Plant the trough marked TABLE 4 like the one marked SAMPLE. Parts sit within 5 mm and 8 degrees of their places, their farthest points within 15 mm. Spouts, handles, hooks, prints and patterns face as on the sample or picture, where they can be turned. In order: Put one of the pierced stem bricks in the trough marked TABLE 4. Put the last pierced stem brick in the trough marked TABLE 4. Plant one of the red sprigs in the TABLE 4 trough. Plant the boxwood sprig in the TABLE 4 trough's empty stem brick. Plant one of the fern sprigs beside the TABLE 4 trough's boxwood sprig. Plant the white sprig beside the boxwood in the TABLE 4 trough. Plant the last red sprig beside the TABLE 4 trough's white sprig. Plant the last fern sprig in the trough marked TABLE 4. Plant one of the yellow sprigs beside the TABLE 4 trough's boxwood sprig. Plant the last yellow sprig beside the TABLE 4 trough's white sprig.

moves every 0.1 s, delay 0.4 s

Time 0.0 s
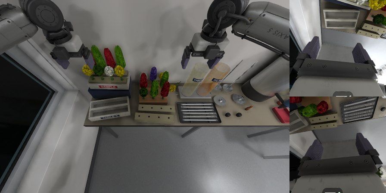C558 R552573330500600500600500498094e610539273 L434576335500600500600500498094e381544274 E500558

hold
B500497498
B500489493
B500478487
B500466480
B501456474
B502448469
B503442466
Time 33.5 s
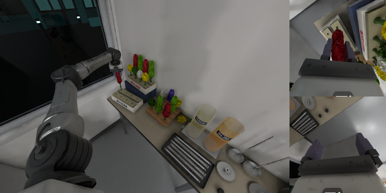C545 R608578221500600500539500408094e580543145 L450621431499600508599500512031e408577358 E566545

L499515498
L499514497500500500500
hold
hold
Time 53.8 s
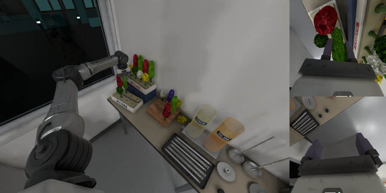C544 R608578221500600500539500408094e580543145 L463624422497600508593499538030e409577358 E566545

hold
L498504498500500500517
L498500498
L499499498
hold
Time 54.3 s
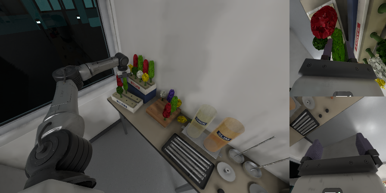C544 R608578221500600500539500408094e580543145 L463626422497600508593500537030e409577358 E566545

hold
L500499500
hold
hold
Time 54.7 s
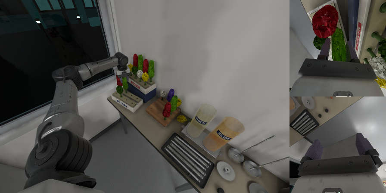C545 R608577221500600500539500408094e580543145 L463626422497600508593500537045e409577358 E566545

hold
L500491500
L500481500
L500468501
L501460500500501500512
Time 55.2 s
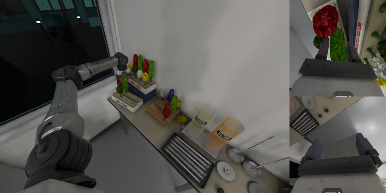C545 R608577221500600500539500408094e580543145 L463626422497600508593500537047e408577358 E566545

L503465498500506500500
L506476495501512500500
L513487489501516500500
L520494483501518500500
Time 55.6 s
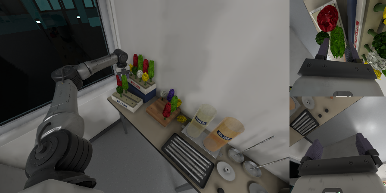C545 R608577221500600500539500408094e580543145 L463618422497600508593499537047e409576358 E566545

L527499479501518500500
L531502477501518499500
L533505476501518499500
L533507476501518499500
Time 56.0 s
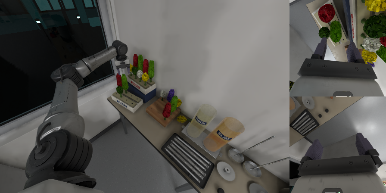C545 R608577221500600500539500408094e580543145 L466607419499600510597499523059e409575358 E566545

L533508477501518499500
L532508479501519499500
L532508480501519499500
L531509481501518499500
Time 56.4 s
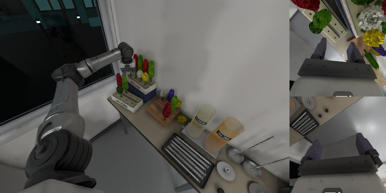C545 R608577221500600500539500408094e580543145 L478607409502599511600498496059e410575359 E566545

L530510484501518499500
L530511489501518499500
L530513494502518499500
L530513499502518499500
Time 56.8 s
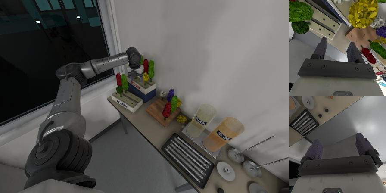C545 R608577221500600500539500408094e580543145 L491610400507599512595497469059e414574361 E566545

Re500500500 L529514502501519499500e524494507
L529514505501518499500
L529514507502518499500
L529517508502518500500
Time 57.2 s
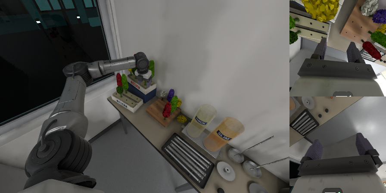C545 R608577221500600500539500408094e580543145 L504615394511599512583497445059e422573363 E566545

L529516508501518499500
L530516509501518499500
L529516510502518499500
L529516510502518499500
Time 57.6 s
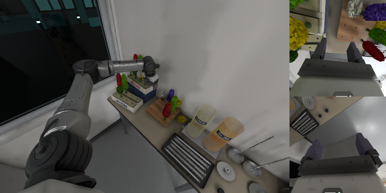C545 R608577221500600500539500408094e580543145 L517621396515598510566498424059e432571365 E566545

L526516508501517499500
L522514507501514499500
L514512505501509499500
L507509503501505500500
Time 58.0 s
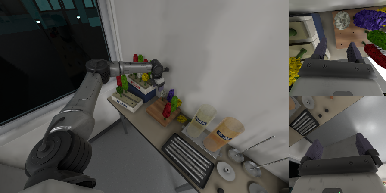C545 R608578221500600500539500408094e580543145 L529629400518598507543499410059e446572367 E566545

L503505501
hold
hold
L499500501
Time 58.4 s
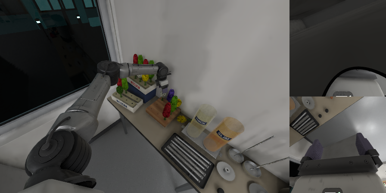C545 R608577221500600500539500408094e580543145 L539635402520598504524499403059e456574366 E566545

L499501501
L500507500
L500514500
L500522500
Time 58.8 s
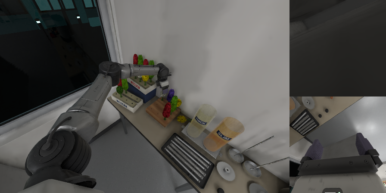C545 R608577221500600500539500408094e580543145 L540636402520598505522500402059e458575366 E566545

L500528500e506507499
L500527499
L500523499500500500492
L500519500
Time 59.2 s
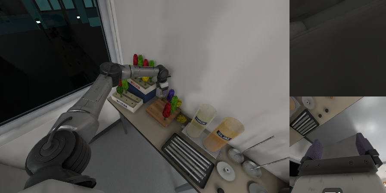C545 R608577221500600500539500408094e580543145 L539640403520598505522500402059e458576366 E566545

L500515500
L500508500
L500502500500500500492
hold
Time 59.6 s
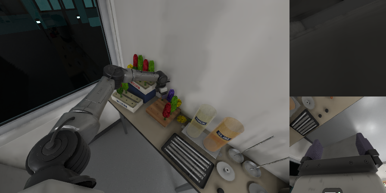C545 R608578221500600500539500408094e580543145 L539651402520598505522500402059e460579366 E566545

hold
L500501500500500500492
hold
hold
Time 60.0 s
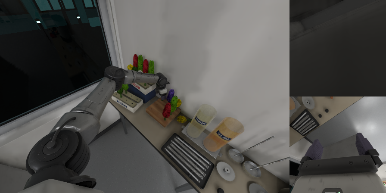C544 R608578221500600500539500408094e580543145 L539654403520598505522500402050e461581365 E566545

L500501500500500500492
hold
L500499499
L500492499500500500492
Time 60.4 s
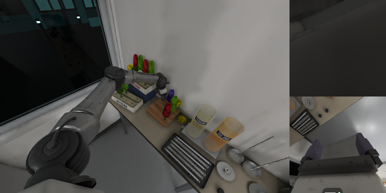C545 R608578221500600500539500408094e580543145 L539654403521598505522500402045e461581365 E566545

L500482500
L500475501
L499473500500499500500
L494479497500495500492
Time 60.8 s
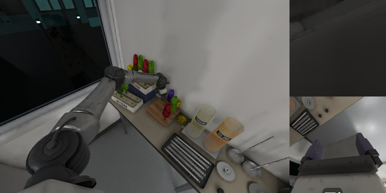C545 R608578221500600500539500408094e580543145 L539653402520598505522500402041e461581365 E566545

L489487495500490500500
L482491492500485500500
L478490490500482500500
Re500501500 L476490490499481500500e473492500
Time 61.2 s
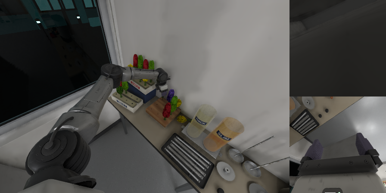C545 R608578221500600500539500408094e580543145 L539643402521598505524500403040e459578366 E566545

L475490490499481501500
L474489490500481500500
L472490490500481500500
L468490490499481500500
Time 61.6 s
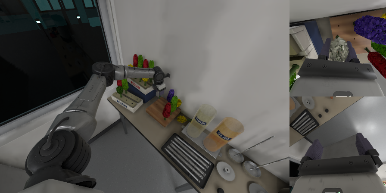C545 R608578221500600500539500408094e580543145 L531639399519598510545500411039e449575367 E566545

L466489492499481500500
L464491494500481500500
L462494496500481501500
L460498498500481501500
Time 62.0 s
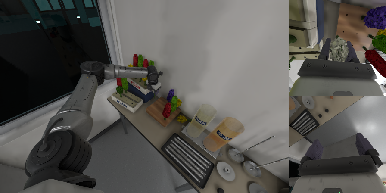C545 R608577221500600500539500408094e580543145 L519634395516598514568500427039e437573366 E566545

L460500500500481500500
L460502502500481500500
L461503504500481500500
L462504506500481500500
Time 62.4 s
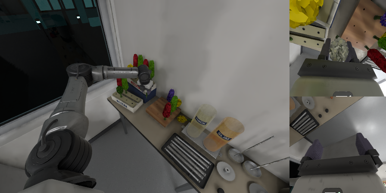C545 R608578221500600500539500408094e580543145 L504631393511598518586500449039e422575363 E566545

L463505506500481500500e476508486
L463506506500481500500e478509487
L464507505500481500500e479505487
L467507505500484500500
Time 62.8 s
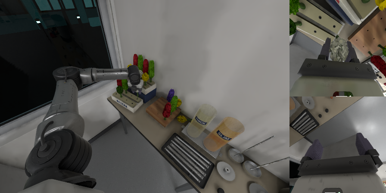C545 R608578221500600500539500408094e580543145 L487632395505598521597500475039e409576358 E566545

L475507504500488500500
L485508503500492500500
L493509501
L498506500
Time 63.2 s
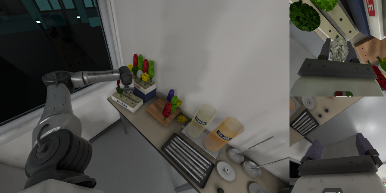C545 R608578221500600500539500408094e580543145 L471634397500598521600500503039e399579353 E566545

L500502500
hold
hold
hold
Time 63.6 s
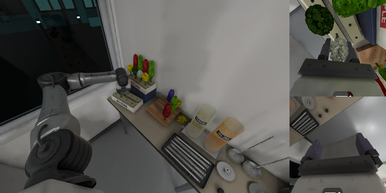C545 R608578221500600500539500408094e580543145 L465638399498598521599500512039e395579350 E566545

L500501499
L500503499
L500505499
L500506500
L500507500
L500509500
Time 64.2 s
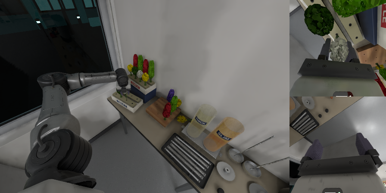C545 R608578221500600500539500408094e580543145 L465638398498598521599500512039e395579350 E566545

L500513500
L500516499
L499518497
L499519497499500500492
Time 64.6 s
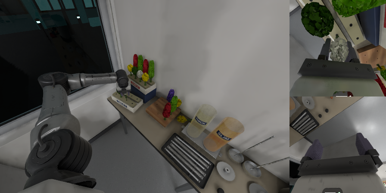C545 R608578221500600500539500408094e580543145 L465641398498598521599500512039e396579351 E566545

L500519497
L500517498
L500512498
hold
